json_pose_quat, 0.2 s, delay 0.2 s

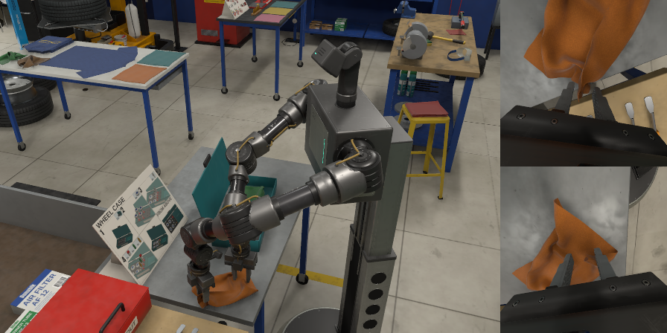R 416 103 881, 0 0 -100, -92 40 0, 40. L 561 174 891, 0 0 -100, -45 90 0, 34. Base. Camera 530 1337 2168, -10 -83 -54, -99 13 -2
{"right": {"position": [0.416, 0.103, 0.881], "rotation": [0.001, 0.547, -0.837, -0.001], "gripper": 0.040}, "left": {"position": [0.561, 0.174, 0.891], "rotation": [0.001, 0.229, -0.973, -0.001], "gripper": 0.034}, "base": [0.000, 0.000, 0.000]}

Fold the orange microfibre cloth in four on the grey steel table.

{"right": {"position": [0.414, 0.102, 0.909], "rotation": [0.000, 0.581, -0.814, -0.001]}, "left": {"position": [0.562, 0.171, 0.916], "rotation": [0.001, 0.220, -0.975, -0.002]}}
